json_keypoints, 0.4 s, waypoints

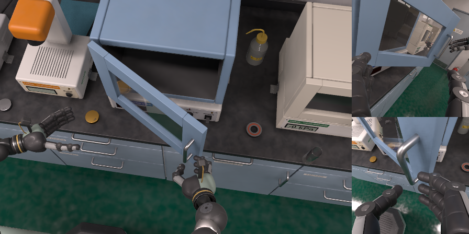R 385 -432 320, 69 29 -66, 31 -95 -9, 26, tips 0 -23 145, 23 21 147, 0 21 147, -23 21 146. L 461 -38 280, 45 -89 -7, -84 -45 32, 126, tips 0 76 145, 23 -74 147, 0 -74 147, -23 -74 147. Camera 93 -435 1378, 39 6 -92, 15 -99 0
{"right": {"points": [302.4, -466.8, 399.2, 378.0, -410.0, 321.8, 392.3, -453.4, 317.5], "thumb": [0.0, -22.5, 144.6], "index": [23.0, 20.9, 146.6], "middle": [0.0, 21.0, 146.6], "ring": [-23.0, 21.2, 146.5]}, "left": {"points": [407.5, 68.4, 289.0, 400.3, -71.2, 303.6, 522.4, -5.8, 257.0], "thumb": [0.0, 75.8, 144.9], "index": [23.0, -74.1, 146.5], "middle": [0.0, -74.1, 146.5], "ring": [-23.0, -74.1, 146.5]}}

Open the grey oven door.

{"right": {"points": [335.3, -541.0, 431.4, 410.2, -477.8, 358.4, 420.4, -520.7, 346.1], "thumb": [0.0, -22.6, 144.6], "index": [23.0, 20.5, 146.4], "middle": [0.0, 21.5, 146.5], "ring": [-23.0, 20.9, 146.4]}, "left": {"points": [409.1, 67.9, 288.3, 402.1, -71.6, 302.9, 524.1, -6.2, 256.2]}}
